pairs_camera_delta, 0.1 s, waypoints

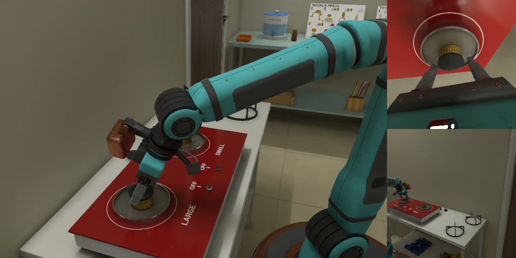R -125 141 736, -42 77 48, -14 47 -87, 74. Camera 593, 0 -88 -47

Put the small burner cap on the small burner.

position x=+0 y=-20 z=-5 rotation rx=-0.1 ry=+0.0 rz=+0.0
